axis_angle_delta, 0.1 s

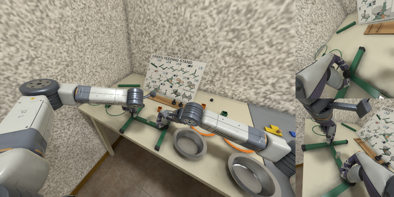R 486 45 888, -16 30 -94, 87 49 1, 0, tips 15 41 124, 24 50 125, 6 48 123, -10 41 61, -21 40 55. L 532 215 893, 0 0 -100, -73 -69 0, 30, tips 15 -24 124, 24 -68 125, 6 -69 125, -10 -40 66, -22 -39 59. Base. Head 14 39. Camera 132 21 1356, 76 19 -62, 24 -97 0

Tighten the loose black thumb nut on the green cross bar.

right position: -0.1 -0.2 -0.7; rotation: -0.48 0.85 -0.21 0.6; thumb: 0.1 0.3 -0.2; index: -0.1 -0.2 -0.1; middle: 0.0 0.1 0.2; ring: 0.0 -0.1 0.0; little: 0.0 0.0 0.1
left position: 0.0 0.1 -0.1; rotation: 0.05 0.02 1.00 8.7; gripper: 2.4; thumb: 0.0 -0.1 0.0; index: 0.0 0.3 0.0; middle: 0.0 0.4 0.0; ring: 0.0 0.0 0.0; little: 0.0 0.0 0.0
base: 0.0 0.0 0.0
